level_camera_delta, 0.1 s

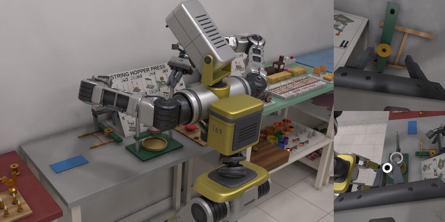R 35 564 1505, -45 67 -59, -80 0 60, 16. L -258 795 1553, 0 100 0, -79 0 -62, 83. Base. Camera 854, 1 42 91, 100 -3 0

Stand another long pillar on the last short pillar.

R501512499500500500484 B500500500
